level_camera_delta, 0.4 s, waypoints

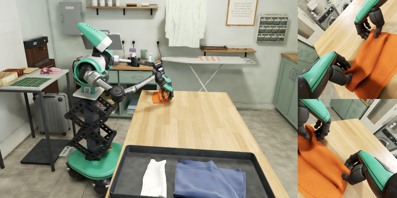R 137 705 1813, -10 99 5, 97 9 25, 21, tips 16 27 124, 21 65 126, 4 61 126, -12 59 122, -28 59 109. L 136 703 1978, -11 99 -3, -88 -9 47, 18, tips 15 -28 124, 21 -62 126, 4 -61 126, -12 -59 121, -27 -59 109. Base. Camera 879, 0 37 93, 100 0 0

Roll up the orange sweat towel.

R495499499498500475480t499508500i500491500m500492500r500492500l501492500 L496500503497500475482t500492500i500508499m500509499r500508500l500508500 B500500500
